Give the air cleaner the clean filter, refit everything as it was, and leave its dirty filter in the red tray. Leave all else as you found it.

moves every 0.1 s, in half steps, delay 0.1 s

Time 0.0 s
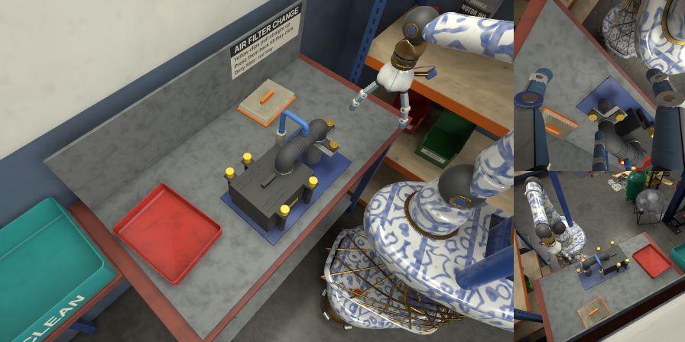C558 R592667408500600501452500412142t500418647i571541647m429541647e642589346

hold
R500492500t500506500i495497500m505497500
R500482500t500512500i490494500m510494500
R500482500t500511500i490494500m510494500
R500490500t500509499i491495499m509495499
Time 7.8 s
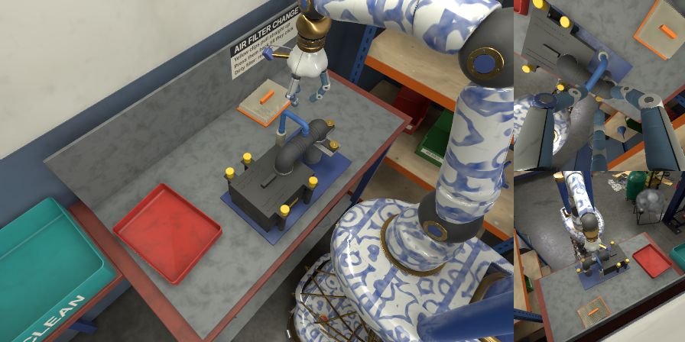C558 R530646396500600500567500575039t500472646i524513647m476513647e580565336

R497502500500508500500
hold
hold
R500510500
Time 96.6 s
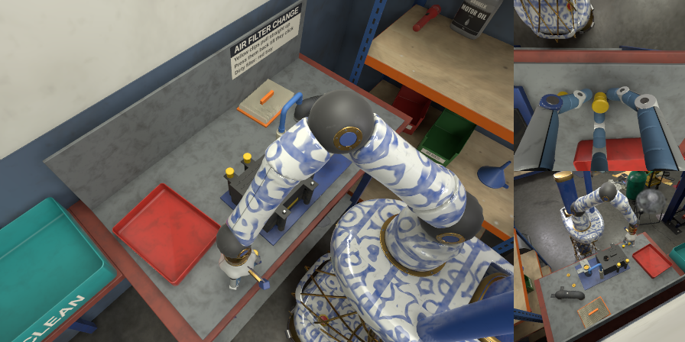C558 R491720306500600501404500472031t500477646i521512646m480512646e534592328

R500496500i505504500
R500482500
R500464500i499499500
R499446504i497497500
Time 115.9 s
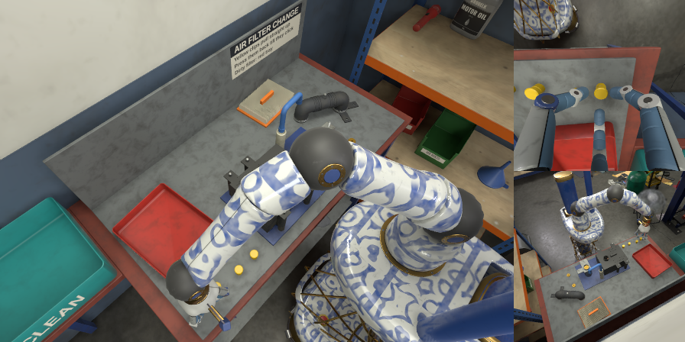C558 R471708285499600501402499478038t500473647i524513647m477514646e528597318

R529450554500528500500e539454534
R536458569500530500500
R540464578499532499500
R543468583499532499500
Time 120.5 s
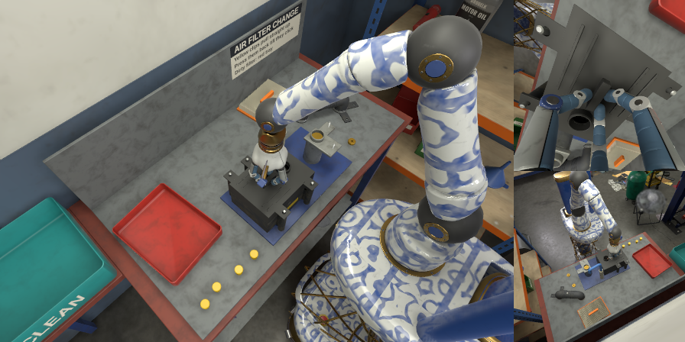C558 R511691363499600500428500569018t500479646i514508647m488507647e566572343

Rm505497499
Rm506496499
Rt500500501m506496499
hold
Ri499499500
Rt500509496i488493494m512492492
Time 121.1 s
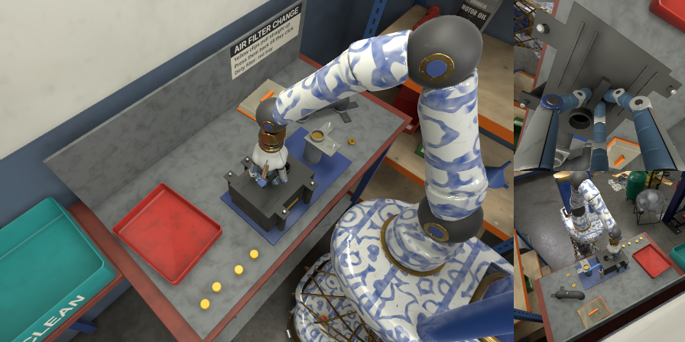C558 R511690363500600500428500569016t500478647i514508647m491506648e567572343

Rt500518491i478487486m522486483
Rt500524486i473484478m528482475
Rt500523487i478486482m524483478
Ri479486483
Rt500523488i480486484m524482479
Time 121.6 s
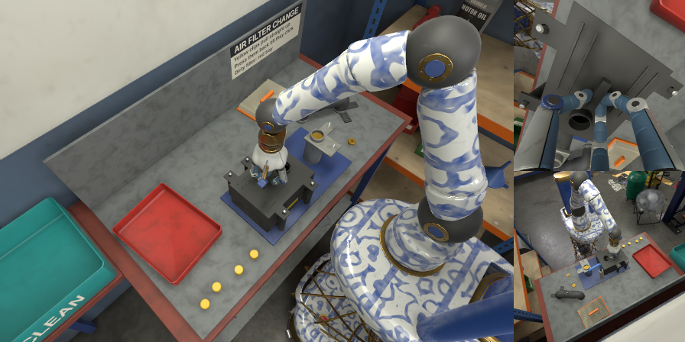C558 R511691363500600500428500569006t500481646i507505644m496505645e566572343

hold
R500496500
R500482500
R499468499
R499458499500496500500i478486482m523482479
R499448499499494501500
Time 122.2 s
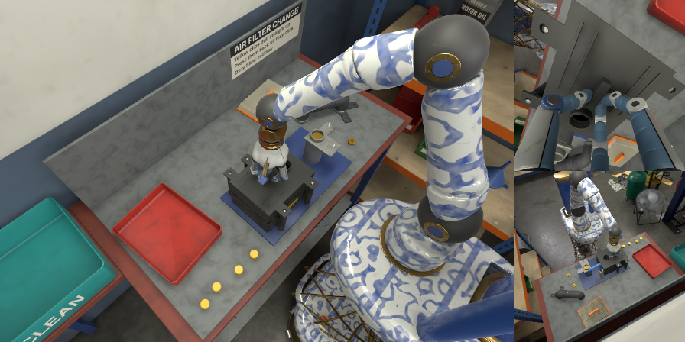C558 R511686363500600500427500568006t500481646i507505644m496505645e569570341

R499426499499488501500m525483478
R496404502500482500500
R500394500500480500500
R501388501500480500500
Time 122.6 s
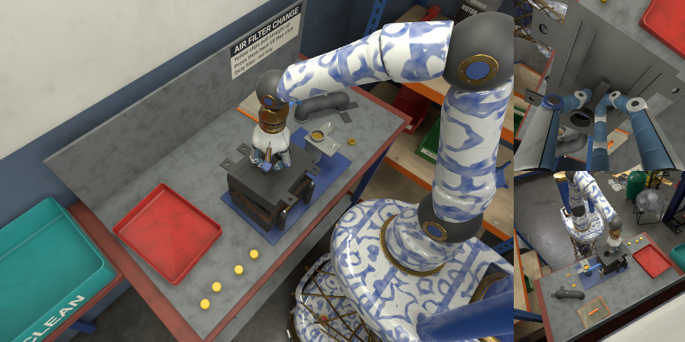C558 R511667363499600500420499560006t500480646i507504644m497504645e577566334

R500386500500478500500
R500386500500478500500
R500388500501478499500
R500388500500478497500
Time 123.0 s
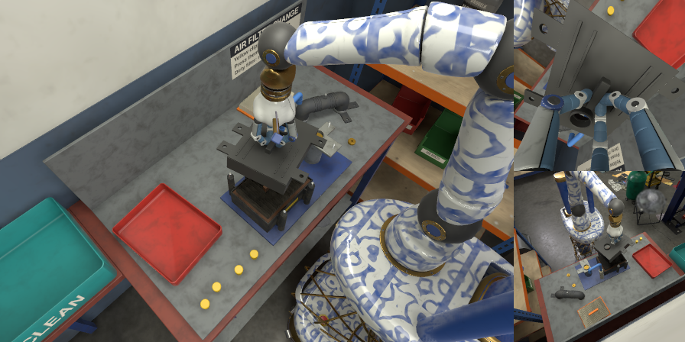C558 R511642363499600501411498545006t500480646i507504644m497504645e583563328

R500388500499478499500
R502390504500478500500
R508402518500474500500
R513420536500472500500
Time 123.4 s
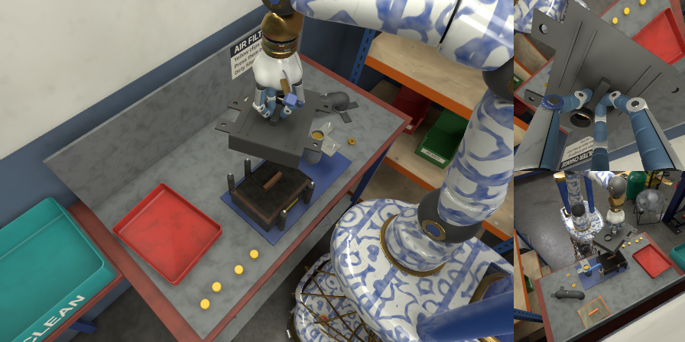C558 R512619364499600500404499529006t500480646i507505644m497504645e584563327

R522468564500474500500
R530516588501476499500
R535538598501478499500
R533542596500478500500e499510548
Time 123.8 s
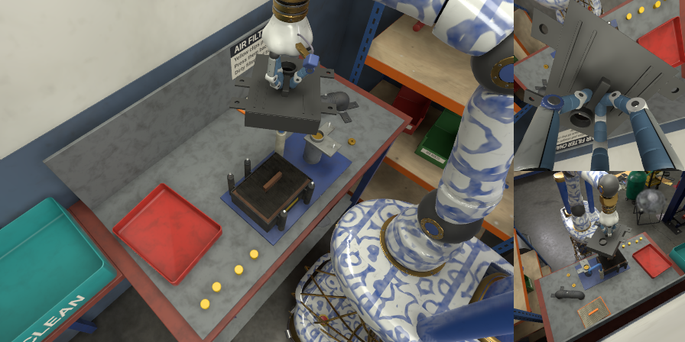C558 R517618382499600500400499510006t500480646i507504644m497504645e582564333

R530544597500478500500
R518546596501476499500
R477546577501476499500
R437548556503476500500
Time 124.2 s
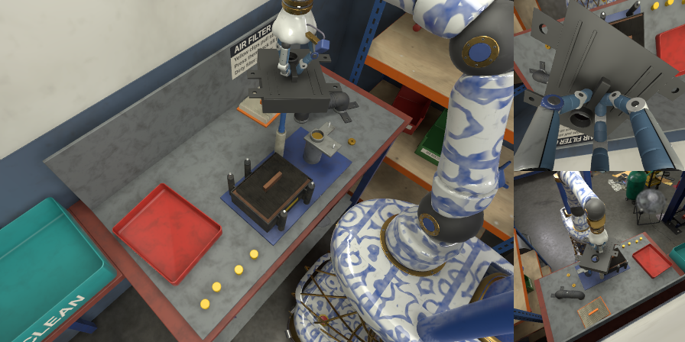C558 R519628402500600500400499492006t500480646i507504644m497504645e579569347

R411546540503476500500
R402544529503476500500
R398544525501478501500
R400544522501478501500
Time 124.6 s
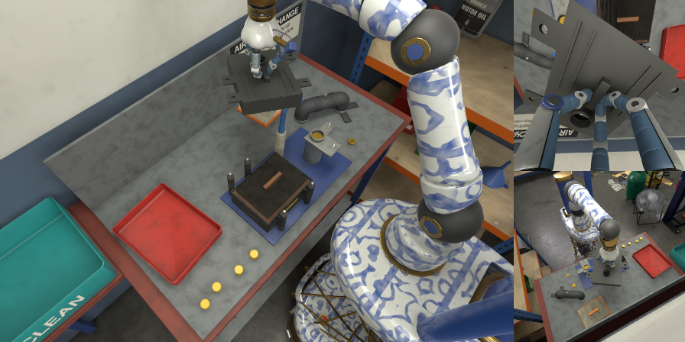C558 R499638410500600500403500474006t500480646i507504644m497504645e564583360

R412558519501476501500
R430576514501476501500
R459592509501476501500
R485604502501478501500
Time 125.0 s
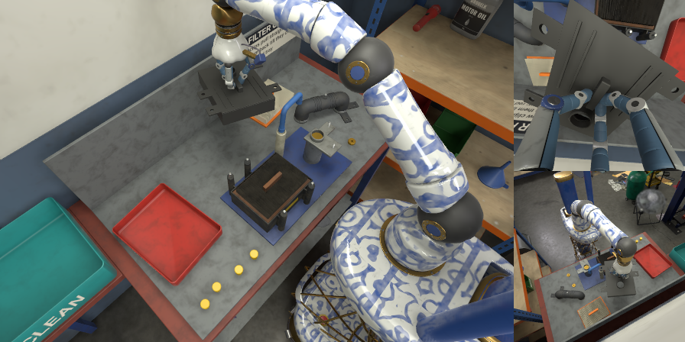C558 R485655413500600500410500457006t500480646i507505644m497504645e551598366

R499606499501478501500
R500608497501478501500
R497608497501478501500
R500610497501478499500
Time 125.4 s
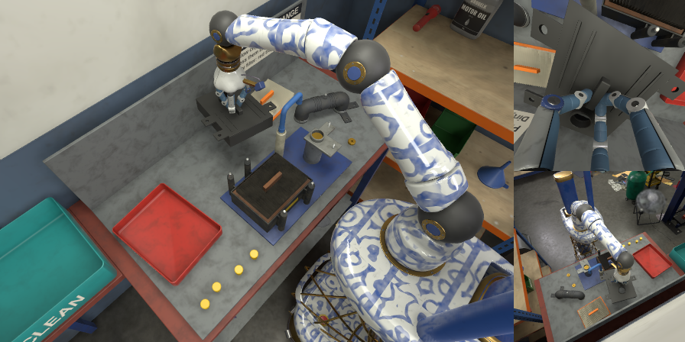C558 R484679413499600500418499443006t500480646i507505644m497504645e552601370

R501608499501478499500
R499604499501478501500
R500588497501482501500
R500570497500486500500
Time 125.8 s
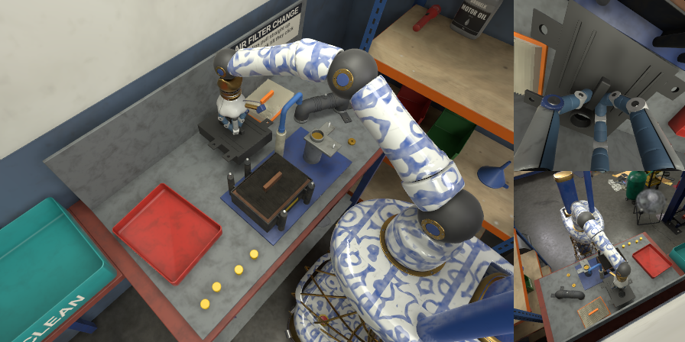C558 R484702413499600501428500431006t500480646i507504644m497504645e550609374

R500548497500492500500
R500532500
R501516499
hold
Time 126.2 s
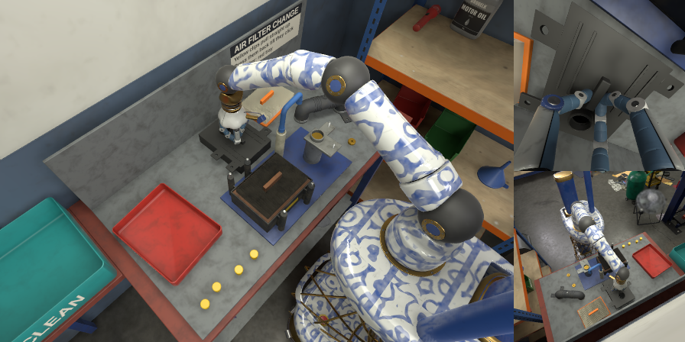C558 R484709413499600501431500428006t500481646i507505644m497505645e548613375

hold
R500504500t500518491i483489487m519487484
Rt500506498i494496497m507495496
Rt500499500i501500500m499500500
Rt500499500i501500500m499500500
Rt500498500i501501500m498501500
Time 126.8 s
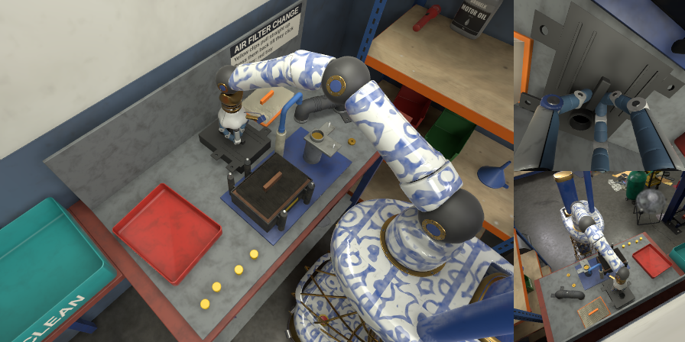C558 R484709413499600501431500428010t500479646i509506645m495506646e548613375

Rt500498500i501501500m498501500
Rt500494500i506503500m493503500
Rt500487500i513507501m480509500
Rt500485500i513507501m476510500
Rt500486501i510505502m477510500
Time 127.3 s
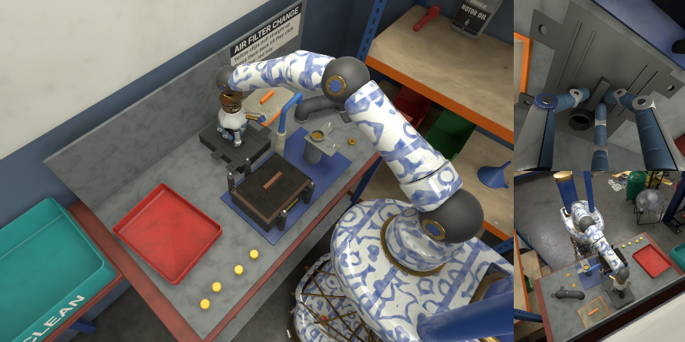C558 R484710413499600501431500428033t500469646i518511645m482512645e548613375

R500500500t500491501i508504502m483507500
R501484499t500501501i505502502m497501502
R501464499500502500500t500507500i503501501
R500450497500514500500t500509500m506497501
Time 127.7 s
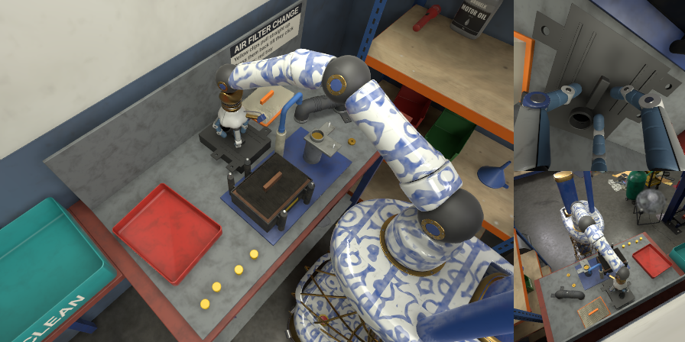C558 R484706413499600501430500428049t500465647i524514647m470517646e549611374

R501446496500526500500t500509497i488493495m511494496
R504448493500532500500t500501500i499500500m502500500
R508452488500534500500t500501500i499500500m501500500
R512456484500534500500t500508498i493496497m510495497
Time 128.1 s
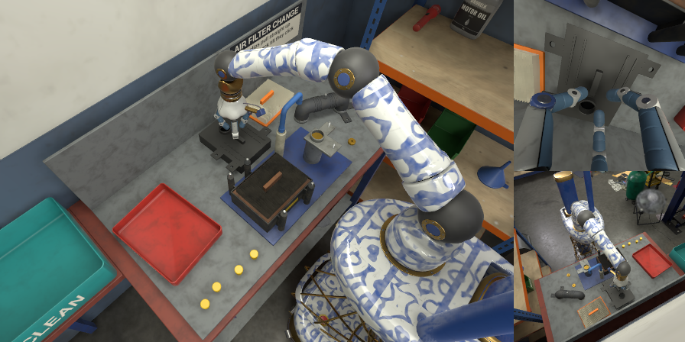C558 R485695411499600501416500446038t500471646i520512645m475514646e551604371

R512462478499536501500t500500501i504502501m500500501
R515468475499536501500t500502500i499499500m503498500e518466487
R516474474499534499500t500497502i507504503m496502503
R519480471499534499500
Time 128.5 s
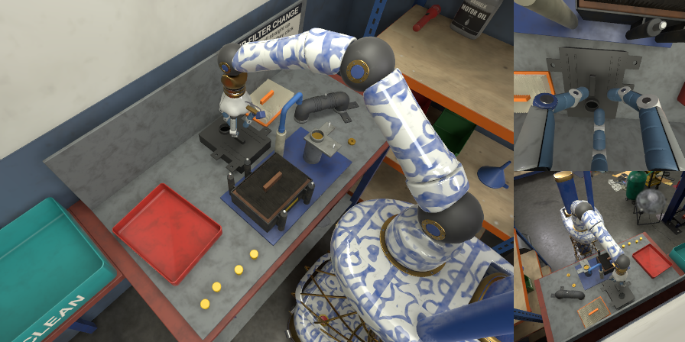C558 R488688406499600501405499470033t500474646i520511645m478512646e554596367

R520484467500536500500m498501501
R524486462500536500500
R525490458499534499500
R527494457499534499500
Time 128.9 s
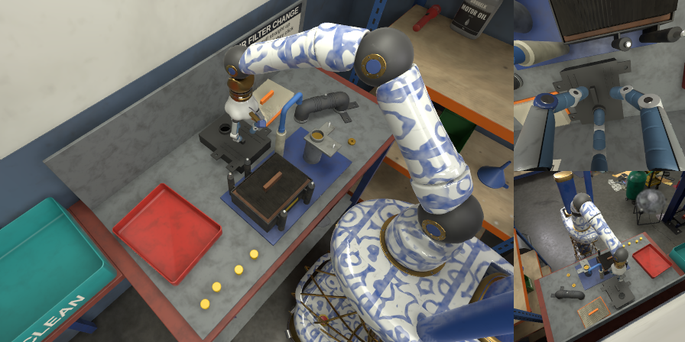C558 R494685398499600501400499497038t500473647i523513647m477513647e557587361

R527498454500534500500
R531498449499536501500
R532498451499536501500
R531500449499534499500
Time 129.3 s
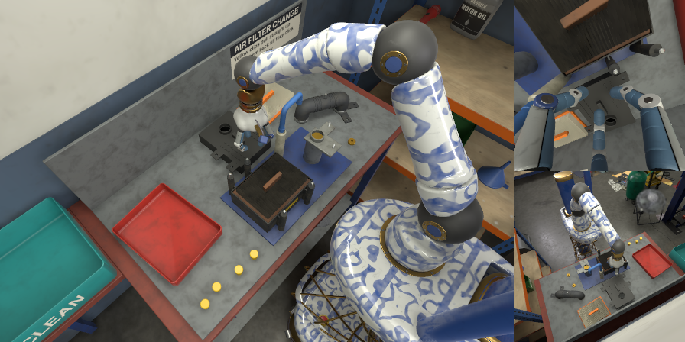C558 R500685387498600501403498524038t500473647i523513647m477513647e561580353

R531500449499534499500
R529500451500536500500
R529500451500534500500
R529500448499534499500
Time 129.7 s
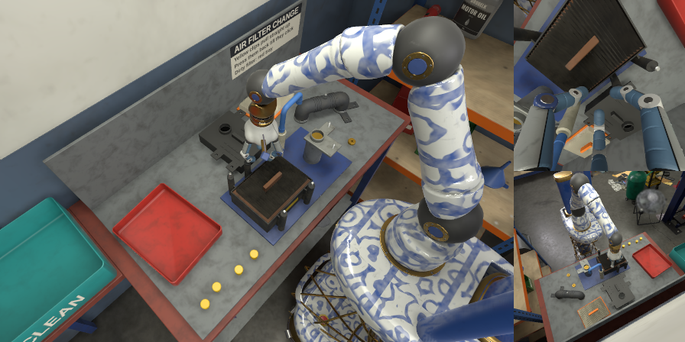C558 R507685376499600501413498549038t500473647i523513647m477513647e565574345

R528498449497534500500
R527498457499532501500
R523500464499526499500
R512500481499514499500
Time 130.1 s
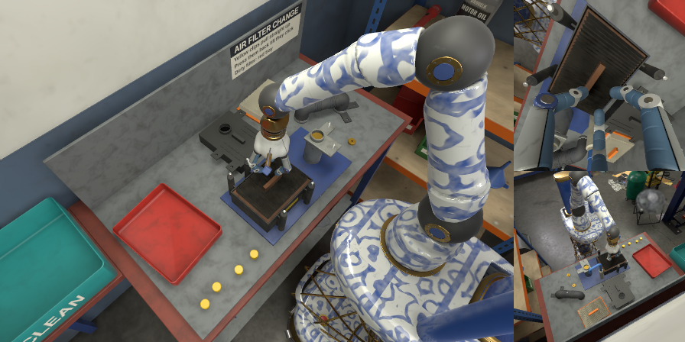C558 R513685366499600500427499568038t500473647i523513647m477513647e569570338

R504500493
hold
hold
hold
R500514500
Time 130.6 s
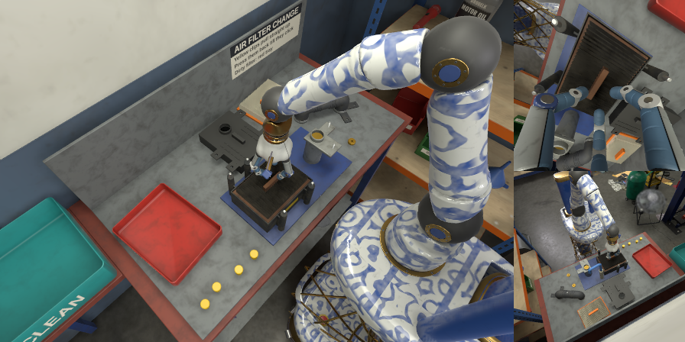C558 R513685365499600500428499569038t500473647i523513647m477513647e569569338

R500530500
R500536500
R503536500
R503534500
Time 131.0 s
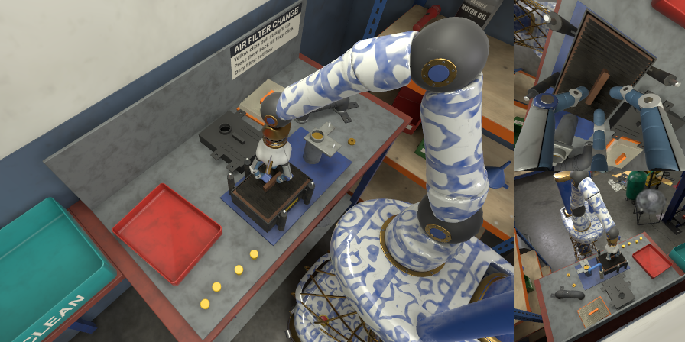C558 R513691365499600500428500569038t500473647i523513647m477513647e565572341

R500528500
R500516500
hold
hold
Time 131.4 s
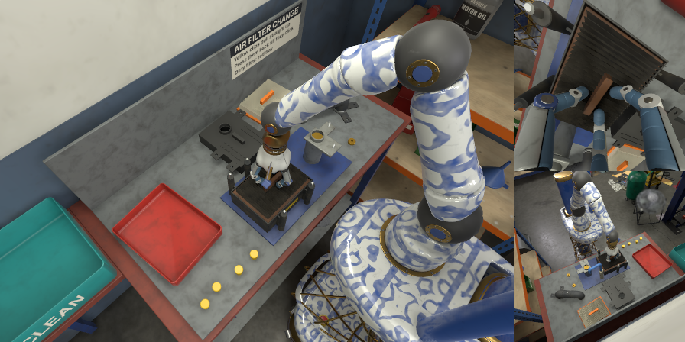C558 R514696365499600500428500569038t500473647i523513647m477513647e563573342

Rt500503500i497498500m503499500
Rt500505500i496497500m505497500
Rt500505500i495497500
Rt500505500i495497500m505497500
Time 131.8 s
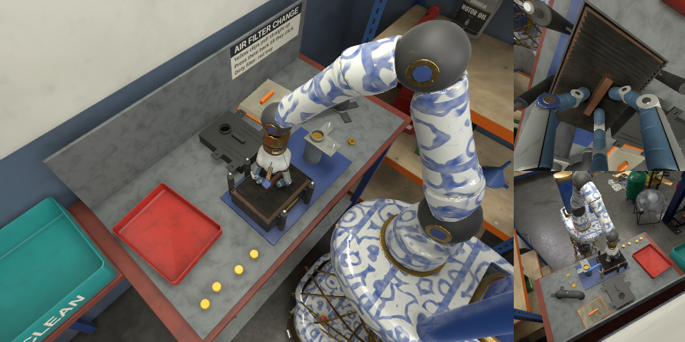C558 R514696365499600500428499569030t500477647i520511647m480511647e563573342

Rt500505500i495497500m505497500
Rt500505500i495497500m505497500
Rt500505500i495497500m505497500
Rt500505500i495497500m505497500
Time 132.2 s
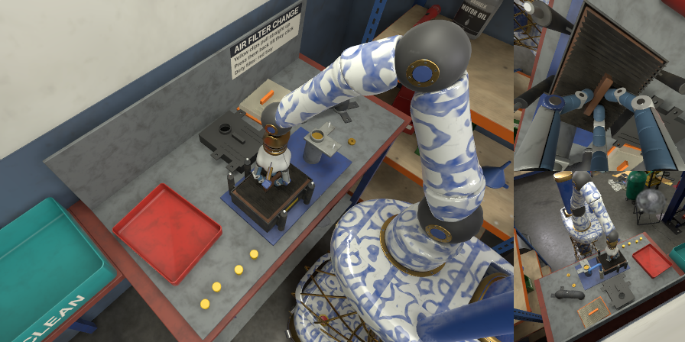C558 R514696365499600500428499569018t500482647i515508647m485508647e563573342

Rt500500499i495497500m503498500
Ri494496499m501500499
Ri494496499
Rt500501500i496497499
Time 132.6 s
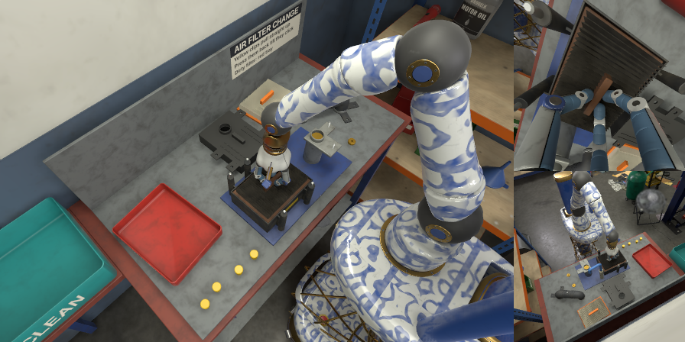C558 R514696365499600500428499569015t500481647i510507648m487508647e563573342

Rt500511495i488492492m513492493
Rt500521490i478486483m524485484
Rt500527484i470481472m531482475
Ri474482476m525484479
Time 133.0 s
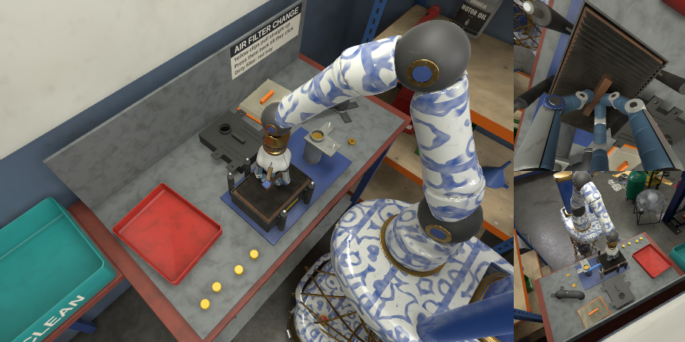C558 R514696365499600500428500569005t500483646i505505645m495505644e563573342

Rt500526484m523484480
Ri475482477m525483478
Rt500525485
R500496500
R500484500
R500470500
R500460500500506500500
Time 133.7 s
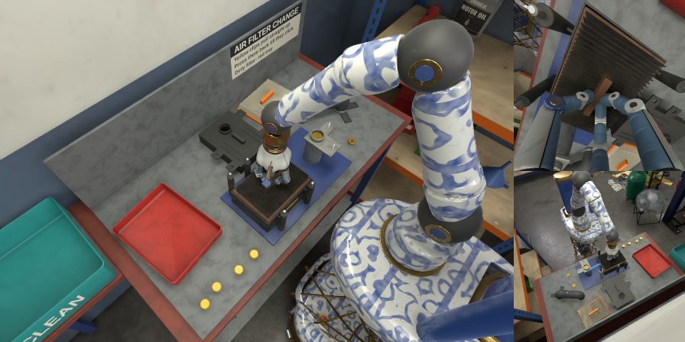C558 R514693365499600500428499569005t500483646i505505645m495505644e565572341

R500448500500512500500
R500428500500520500500
R500412500500528500500
R499404499499534499500
